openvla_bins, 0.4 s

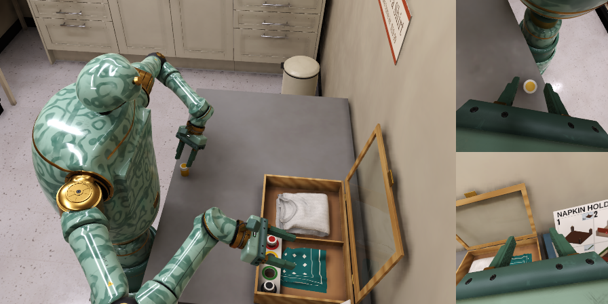R 155 249 1062, 93 33 17, -13 71 -69, 69. L -169 30 1613, -35 87 34, -74 -48 46, 51. Base. Camera 1261, -1 -69 -72

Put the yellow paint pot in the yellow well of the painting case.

128 128 128 128 128 128 161 128 139 140 128 128 128 109 128 128 128
